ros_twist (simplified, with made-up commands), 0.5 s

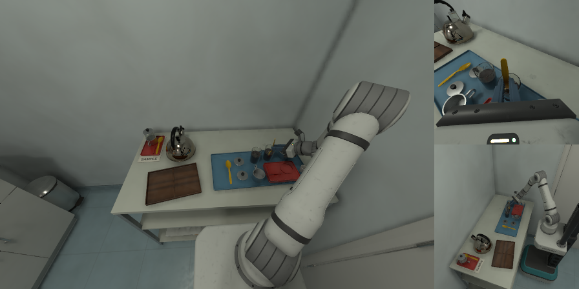R 543 -213 966, 60 58 -55, 70 -71 1, 10. Base. Camera 4 145 1571, 69 -4 -72, -6 -100 0

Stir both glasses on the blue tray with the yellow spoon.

twist: {linear: {x: 0.005, y: -0.007, z: 0.000}, angular: {x: 0.00, y: 0.00, z: 0.00}}
gripper: {position: 0.006}
cmd_vel: {linear: {x: 0.000, y: 0.000}, angular: {z: 0.000}}
